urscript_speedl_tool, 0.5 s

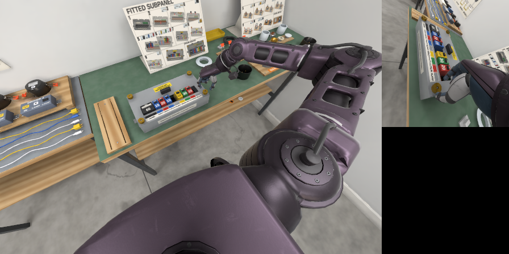R 67 426 431, 0 100 0, -98 0 20, 21, tips 13 16 104, 12 63 105, 5 36 62, -8 34 56, -18 32 50. Base. Camera 1379, 0 88 47, 100 0 0

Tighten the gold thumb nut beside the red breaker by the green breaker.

speedl(in_tool([-0.001, 0.001, 0.009, 0.00, 0.00, -1.09]), a=5)
rq_move(188)
set_thumb([0.000, 0.000, 0.000])
set_index([0.000, 0.000, 0.000])
set_middle([0.000, 0.000, 0.000])
set_ring([0.000, 0.000, 0.000])
set_little([0.000, 0.000, 0.000])
set_base([0.000, 0.000, 0.000])
